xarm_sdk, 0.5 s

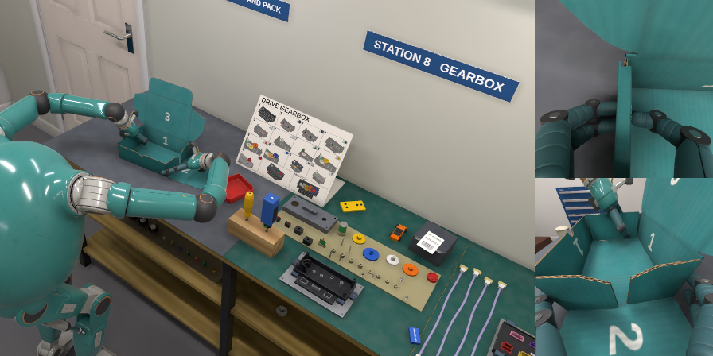R 574 -182 29, 9 90 -42, 100 -9 1, 126, tips 0 -94 133, 12 87 138, -12 86 139. L 610 43 13, 47 -1 -88, -1 -100 0, 12, tips 0 16 126, 12 -12 127, -12 -12 127. Base. Camera -694 -1099 1273, 71 29 -64, 44 -89 9
right.set_servo_cartesian([574.2, -181.9, 29.4, 178.3, -65.0, 86.4])
right.set_gripper_position(850)
right.move_thumb(0.0, -94.4, 132.8)
right.move_index(11.5, 87.1, 138.1)
right.move_middle(-11.5, 86.4, 138.9)
left.set_servo_cartesian([609.8, 42.6, 13.2, 179.7, -28.1, -0.2])
left.set_gripper_position(79)
left.move_thumb(0.0, 16.4, 126.0)
left.move_index(11.5, -12.5, 127.4)
left.move_middle(-11.5, -12.4, 126.7)
base.move(0.0, 0.0, 0.0)

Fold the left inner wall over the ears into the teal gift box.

right.set_servo_cartesian([574.5, -181.9, 29.2, 178.4, -65.0, 86.3])
right.move_thumb(0.0, -94.1, 132.9)
right.move_index(11.5, 87.2, 138.1)
right.move_middle(-11.5, 85.8, 139.2)
left.set_servo_cartesian([609.7, 42.6, 16.9, 179.7, -28.0, -0.4])
left.set_gripper_position(0)
left.move_thumb(0.0, 1.2, 120.4)
left.move_index(11.5, 3.7, 122.3)
left.move_middle(-11.5, 1.2, 123.1)
base.move(0.1, 0.0, 0.0)
